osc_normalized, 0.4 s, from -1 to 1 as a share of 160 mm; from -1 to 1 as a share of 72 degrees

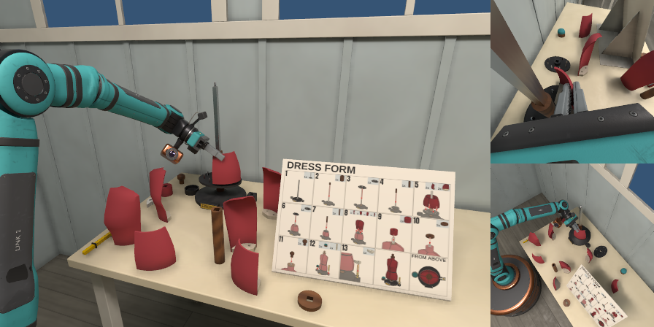R 635 -470 186, -25 -78 -57, -96 12 26, 7. Base. Camera -428 -456 582, 92 -9 -37, -10 -99 -2

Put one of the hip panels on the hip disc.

[0.000, 0.002, -0.038, 0.000, 0.000, 0.000, 1.00, 0.000, 0.000, 0.000]
